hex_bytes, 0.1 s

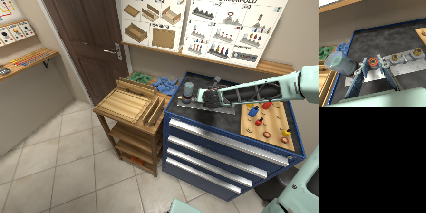R 248 526 591, 17 63 76, 98 0 -21, 31. Base. Camera 607, 0 72 69, 100 0 0

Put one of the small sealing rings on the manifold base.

7E37FF80F800800800D7D800800800
